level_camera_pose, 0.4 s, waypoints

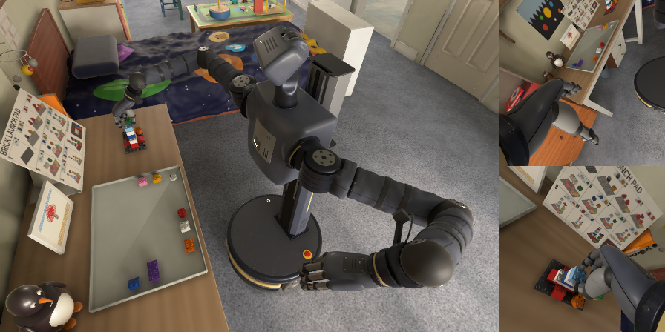R -539 795 959, 1 100 0, -93 1 -38, 14, tips 15 26 124, 15 66 125, 7 45 63, -10 42 56, -22 42 51. L 195 618 222, 0 100 0, 96 1 -27, 96, tips 15 12 123, 21 -106 124, 4 -106 125, -13 -107 122, -28 -104 102. Base. Camera 902, 1 74 67, 100 -2 0
R365699490501600500407501462014t500500500i500500500m500500500r500500500l500500500 L549655305500600500596501473096t500500500i500500500m500500500r500500500l500500500 B500500500

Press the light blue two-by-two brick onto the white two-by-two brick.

R365702490501600500407501462000t504534486i506467485r500499500l501499501 L548655305500600500596500473096
